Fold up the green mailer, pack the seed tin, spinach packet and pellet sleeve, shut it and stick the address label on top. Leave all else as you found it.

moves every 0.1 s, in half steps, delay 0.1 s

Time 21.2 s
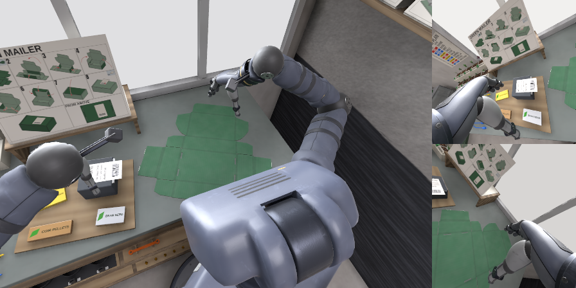C554 R518624383500600500430500572096t515488623i521606624m504606625r487607622l472604602e603617378 L430627317500600500570500428096t515512623i521394624m504394625r487393622l472396602e400597236

hold
R500494500 L500494500
R500480500e500482500 L500480500e500482500
R500464500e500464500 L500464500e500464500
R501456498e499458502 L501454498e500456500
R501456498e497458501 L501456498e500458500
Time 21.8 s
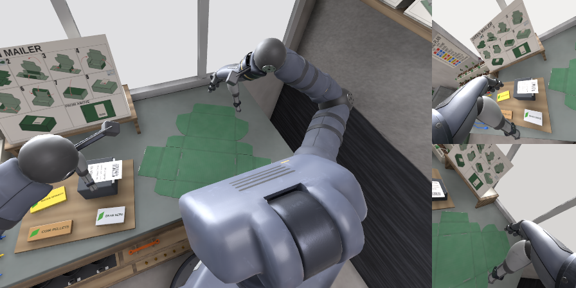C554 R518617383500600500430500572096t515488623i521606624m504606625r487607622l472604602e602611378 L430620317500600500570500428096t515512623i521394624m504394625r487393622l472396602e400590236

R500462500e503460499 L500464500e500462500
R500476500e505470498 L500478500e498472499
R500492500e504486495 L500492500
hold
hold
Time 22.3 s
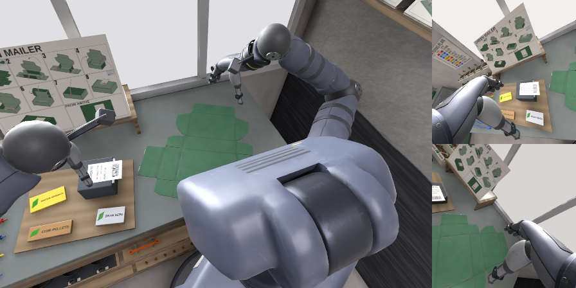C554 R518611383500600500430500572096t515488623i521606624m504606625r487607622l472604602e603604377 L430615317500600500570500428096t515512623i521394624m504394625r487393622l472396602e400584236

hold
hold
B498500499
B491500498
B480500495
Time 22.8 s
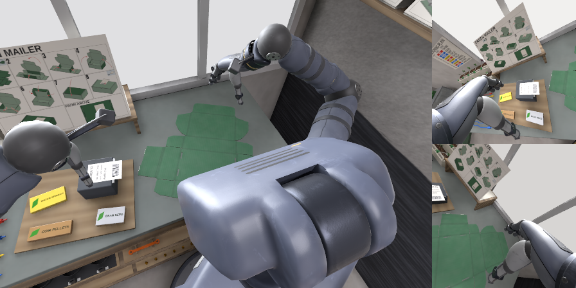C554 R519612383500600500430500572096t515488623i521606624m504606625r487607622l472604602e605604376 L431615317500600500569500428096t515512623i521394624m504394625r487393622l472396602e401584235

B468500492
B458500489
B450501487
B444501485
B439501486
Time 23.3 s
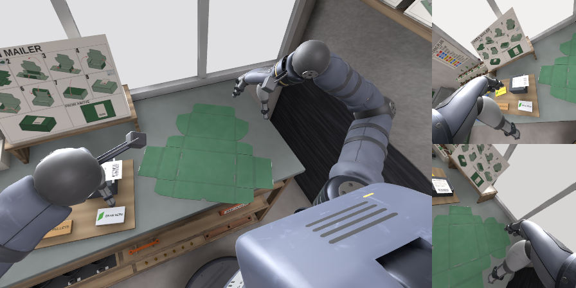C554 R541611365500600500434500575096t515488623i521606624m504606625r487607622l472604602e626604355 L451615303500600500566500425096t515512623i521394624m504394625r487393622l472396602e417584223

B436501485
B435501484
B437501485
B440501486
B446501487
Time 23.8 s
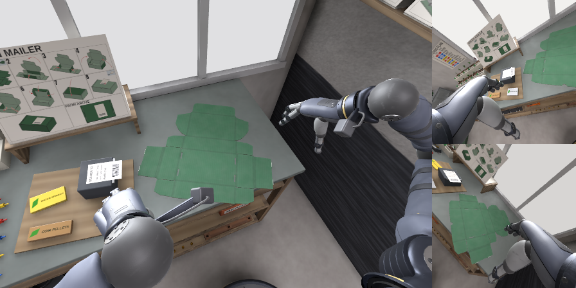C554 R569611341500600500438500578096t515488623i521606624m504606625r487607622l472604602e650604330 L475614284500600500562500422096t515512623i521394624m504394625r487393622l472396602e435584207

B453501489
B462500491
B472500494
B483500496
B495500496
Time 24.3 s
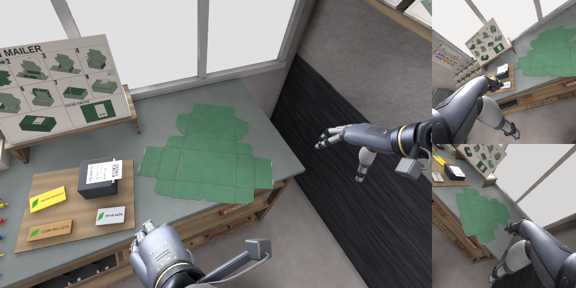C554 R587611323500600500441500580096t515488623i521606624m504606625r487607622l472604602e670604307 L491614270500600500559500419096t515512623i521394624m504394625r487393622l472396602e449584194

B508500491
B521500480
B534499467
R500504506 B545498455
L501502509 B553498448
